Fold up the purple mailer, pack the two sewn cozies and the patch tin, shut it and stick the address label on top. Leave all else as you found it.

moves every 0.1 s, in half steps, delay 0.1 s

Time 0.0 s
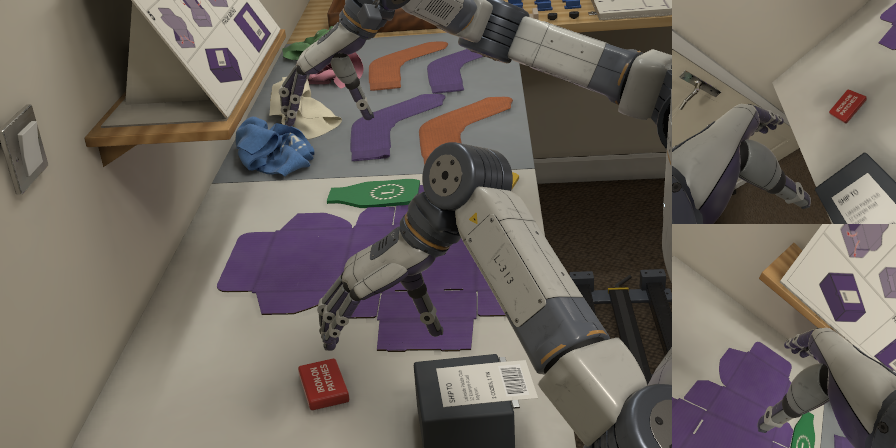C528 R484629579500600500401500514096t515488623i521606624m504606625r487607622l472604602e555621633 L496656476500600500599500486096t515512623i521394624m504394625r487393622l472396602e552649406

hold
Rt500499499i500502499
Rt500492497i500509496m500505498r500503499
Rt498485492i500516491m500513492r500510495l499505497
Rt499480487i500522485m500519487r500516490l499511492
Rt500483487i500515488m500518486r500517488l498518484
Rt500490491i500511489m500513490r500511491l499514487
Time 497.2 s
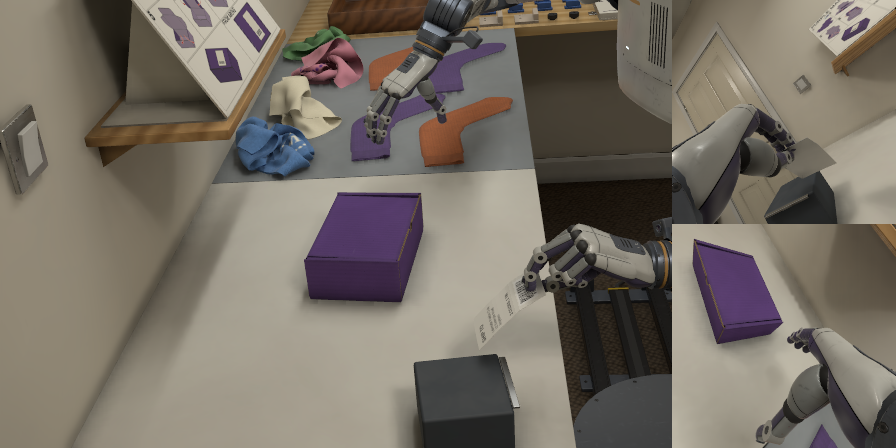C528 R518668650500600499411499455096t515479618i521615619m504615620r487616617l473612597e573630737 L546664505415553501553585499000t515458624i524447625m507446624r490458556l478459551e656609472

hold
hold
hold
hold
hold
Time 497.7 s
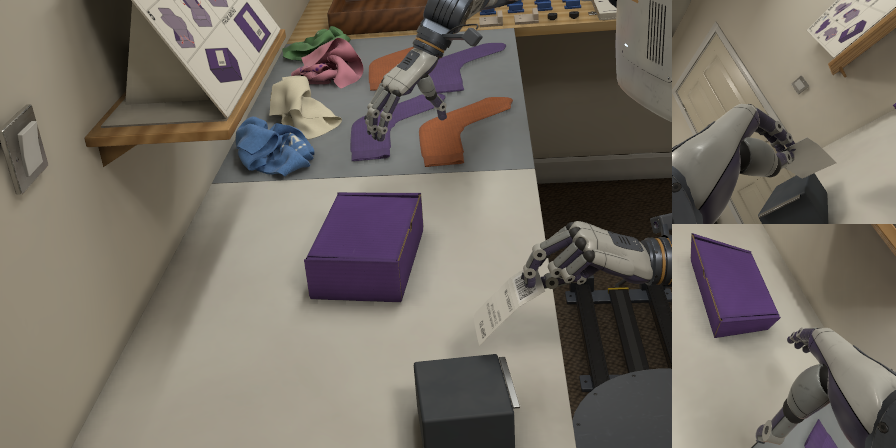C528 R519668652500600500411500455096t515479618i521615619m504615620r487616617l473612597e573630740 L546665506415553501553585499000t515458624i524447625m507446624r490458556l478459551e656609475

hold
hold
hold
hold
hold
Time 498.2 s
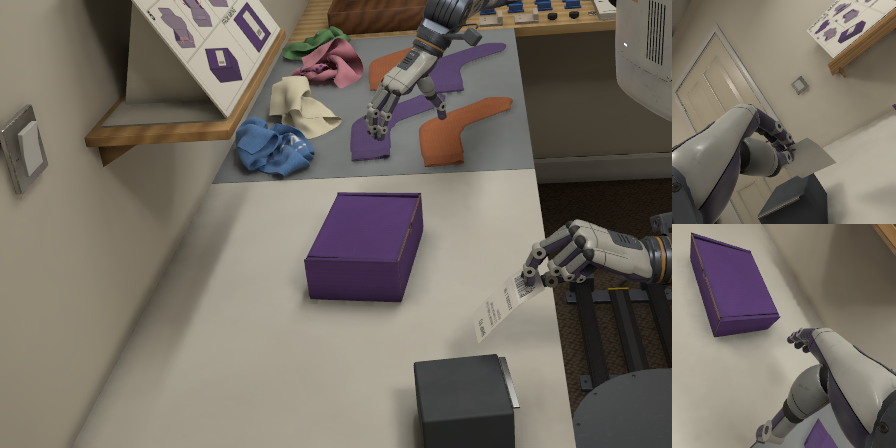C528 R519668652500600500411500455096t515479618i521615619m504615620r487616617l473612597e573630740 L546665507415553501553585499000t515458624i524447625m507446624r490458556l478459551e656609476

R480500484500492500500t500510506i500488506m500488505r500488505l500485509 L490500520500502500500
R456502464499482502500t500511506 L478498541500504500500
R429504443499472502500t500512505i500487505m500489504r500488504l500487507 L464498568500504500500
R412506433497464501500t500512502i500489501m500491501r500490501l500490504 L454498583500506500500
R404504425497460503500t500510501i500488500m500487500r500488500l499487502 L452498593500508500500
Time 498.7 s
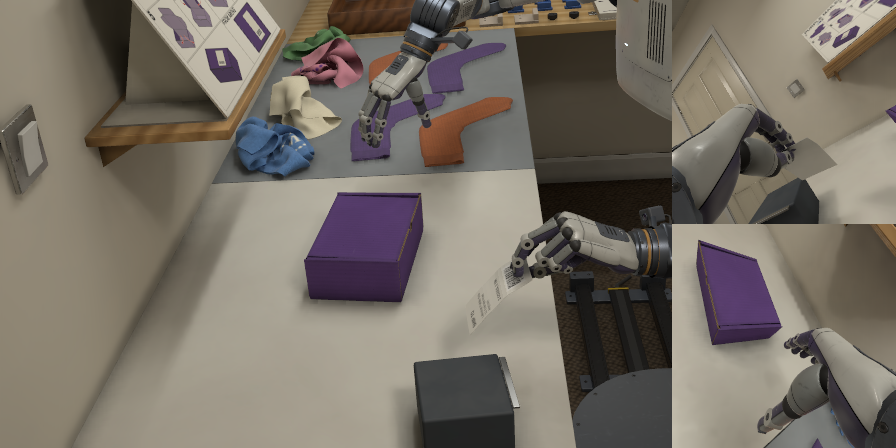C528 R509669645499600500418499443096t515490624i521601625m504603625r487603622l473593608e563636731 L541664516415553503553585498000t515458624i524447625m507446624r490458556l478459551e649615475

R406504426497462503500t500505500i500488500m500488500r500488500l499487501 L452496593500508500500
R421502436499468504500t500505500i500487500m500488500r500488500 L454496594500508500500
R439502451499476504500t500513500i500487500m500488500r500488500l500498499 L452496593500508500500
R465502474499486504500t500513500i500488500m500488500r500488500l500497500 L452496593500506500500e413548516
Rt500512500i500493500m500488500r500488500l500497500 L452496593500506500500e409544521
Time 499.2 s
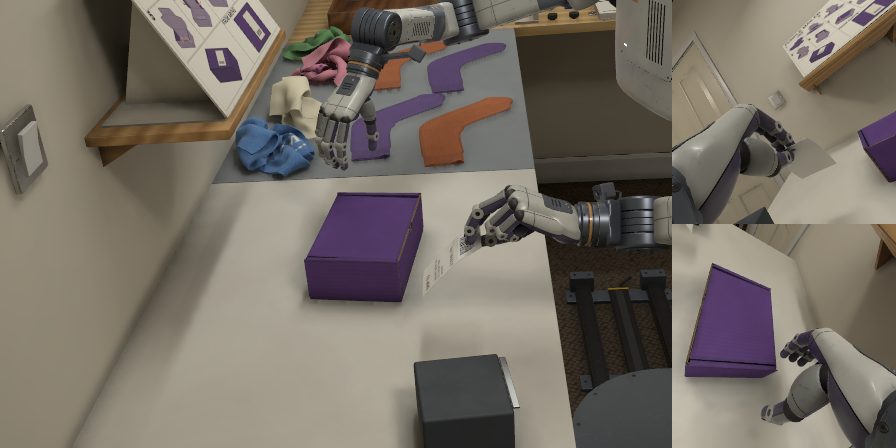C528 R491669630499600498435498424068t515502624i521583625m504586625r487586622l472579609e552640716 L530664537416553509553585495000t515457624i524447625m507446624r490458556l478459551e634626475

Rt500511500i500495500m500495500r500495500 L453496596500508500500e408542527
Rt500510500i500496500m500495500r500495500 L453498596500508500500e410542534
Rt500504500m500499500r500498500 L452498593500508500500e412538540
Rt501516497i500489498m500494499 L452496593500508500500e412534546
Rt500505500i500497500m500499500 L452496593500508500500e415530549
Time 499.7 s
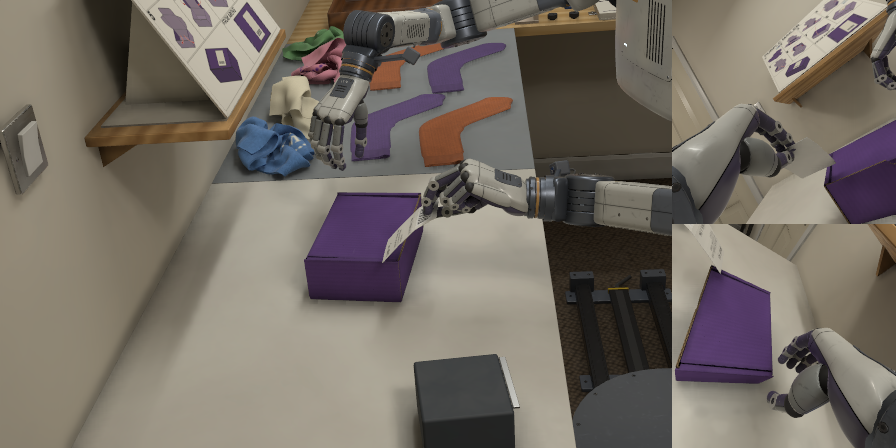C528 R489670629498600497437497422041t515518624i521573625m504575625r487574622l472576609e551640715 L517663563416553514552585491000t515457624i524447625m507446624r490458556l478459551e607638485

R500500500t501518496i500491498m500495499 L452496593500506500500e418528554
Rt499494501i500506501m500501500 L453496591500506500500e422526560
Ri500505501m500501501 L454496589500506500500e425520562
L462498578500506500500e439516554
Rt500495501 L471498560500506500500e457510541
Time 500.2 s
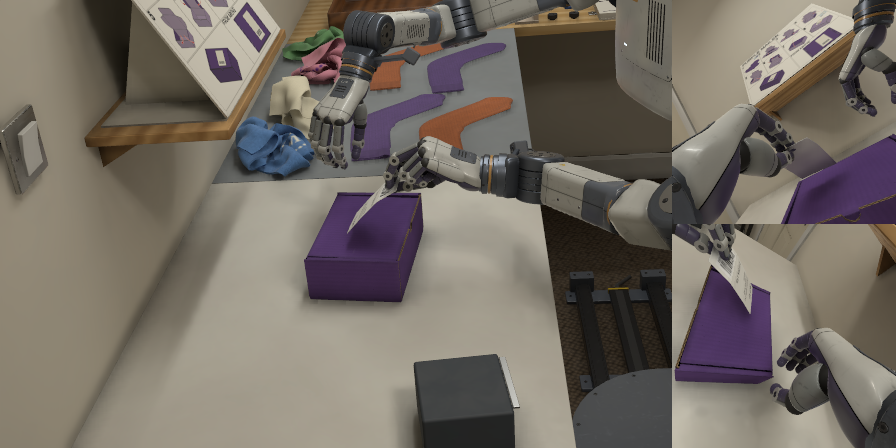C528 R489670629498600497437497423032t515525623i521571625m504572625r488574622l472576609e551640715 L506662584417553519552585489000t515457624i524447625m507446624r490458556l478459551e591643497

L484498532
L493498512
L500500500
hold
hold
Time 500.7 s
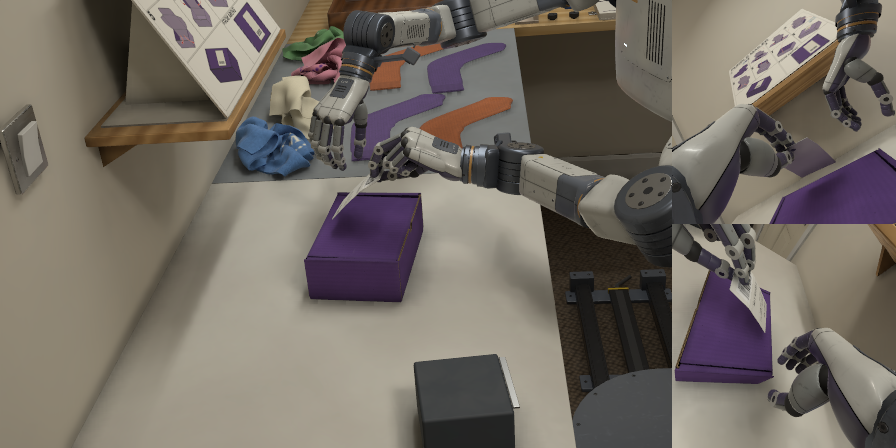C528 R489670629498600497437496423038t515520624i521573626m504573626r488574622l472576609e551640715 L502662592418553521552585487000t515458624i524447625m507446624r490458556l478459551e585644502

L485514505
L471526508500498500500
L469534510
L476536506
L494536500500498500500e500514511
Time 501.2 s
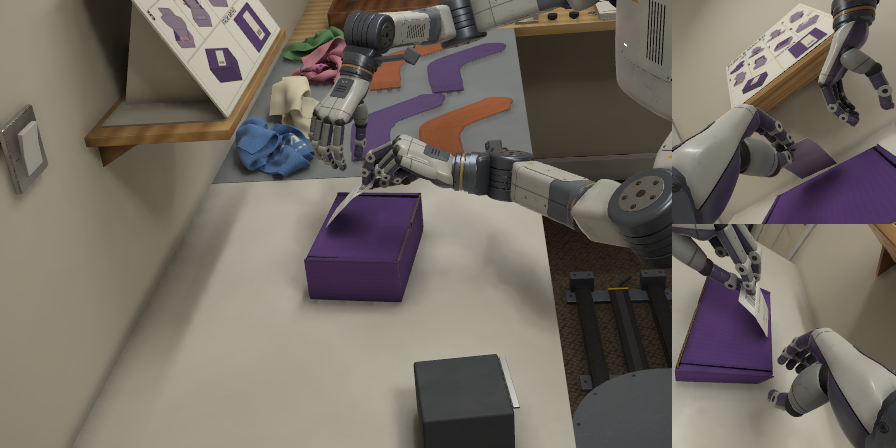C528 R489670629498600497437496423038t515520624i521573626m504573626r488574622l472576609e551640715 L497667593418553520552585488000t515457624i524447625m507446624r490458556l478459551e584648506

L508536495e507512503
L517534494
L519536494t503487495i497510496m499507497r500499500l500499500
L521530495
L524522494
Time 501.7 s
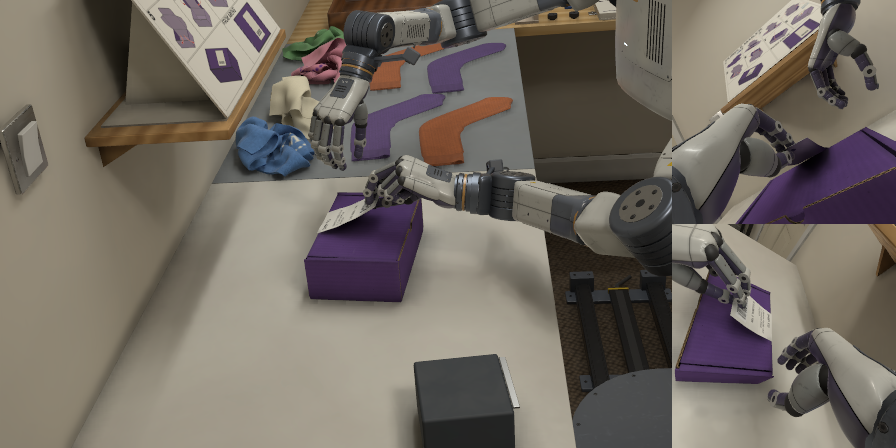C528 R489670629498600497437496423038t515520624i521573626m504573626r488574622l472576609e551640715 L499676592418553519552585488000t515458624i524448625m507446624r490458556l478458551e586651506

L517512496
hold
hold
hold
R496504477
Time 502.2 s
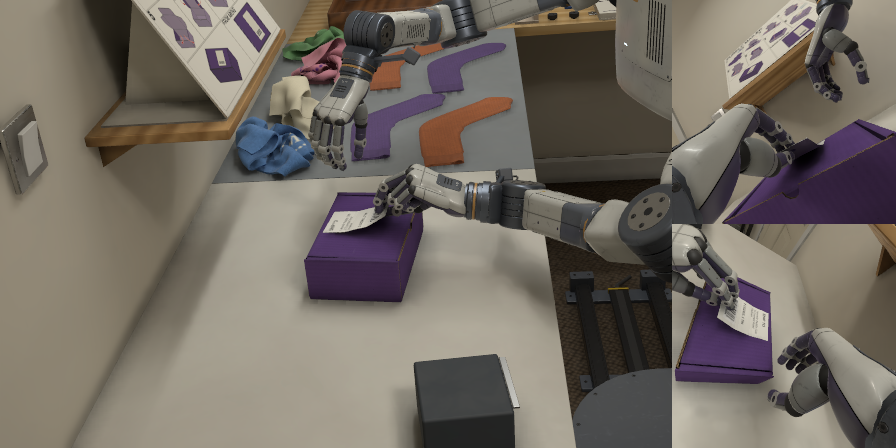C528 R489670629498600497437496423038t515520624i521573626m504573626r488574622l472576609e551640715 L502678592417553519552585488000t515458624i524448625m506447624r490457556l478458551e588652506

R492508452
R487514422
R482518406
R483522397
R484524400e467506417
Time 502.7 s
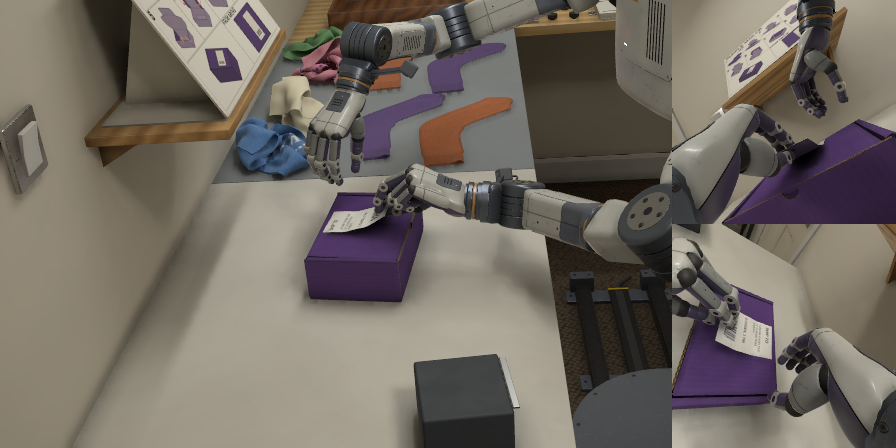C528 R487672616498600497437497422038t515520624i521573626m504573626r488574622l472576609e545643704 L502678592418553519552585488000t515458624i524448625m506447624r490457556l478458551e588652506

R484534417
R487544437
R492546465
R497538486
R498522499
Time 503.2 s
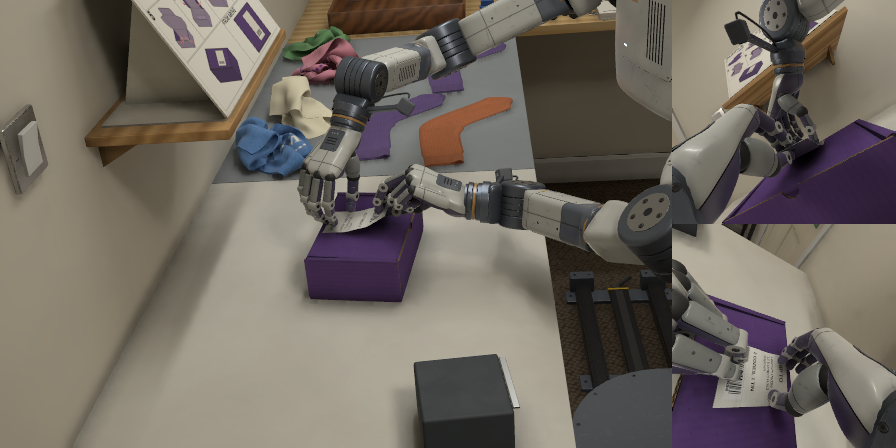C528 R483681597498600498437497422038t515520624i521573626m504573626r488574622l472576609e541646687 L502678592418553519552585488000t515458624i524448625m506447624r490457556l478458551e588652506

R501518503
hold
Rt500502500
hold
Rm500501500 Lt501493497i499505498m500503498
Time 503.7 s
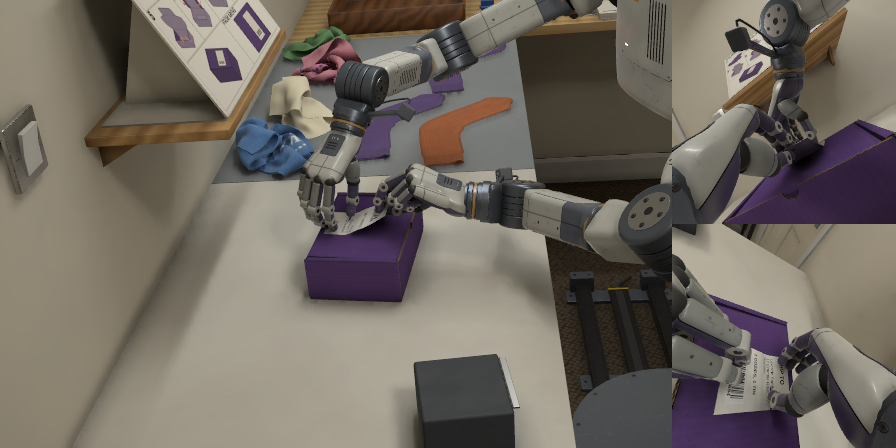C528 R483682596497600497437496422039t515519624i521573626m504573625r488574622l472576609e541646687 L502678592417553519552585488000t515458624i524448625m506447624r490457556l478458551e588653506

Lt501500500i500501500m500501500
Lt500502500i500498500m500498500
Lt500504500i500496500m500495500
Rt501503501 Lt500511500i501488500m500488500r500501502l500501501
Lt500514500i500488500r500502504l501502505
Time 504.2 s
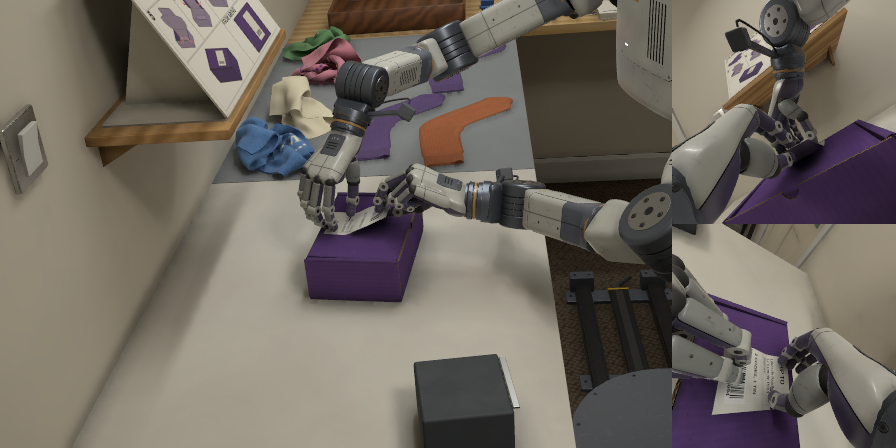C528 R483682597497600498437497422039t515519624i521573626m504574625r488574622l472576609e541646687 L502678592417553519552585488000t515461624i524446625m506445624r490457556l478458551e588653506

Lt500513499m500493501r500501503l500501503
Rt501503500 Lt501509499i499496500r500501506l501502506
Lt500506499
Rm500499500 Lt499503500r500501505
Rt500502499 Lt499501500l500500502
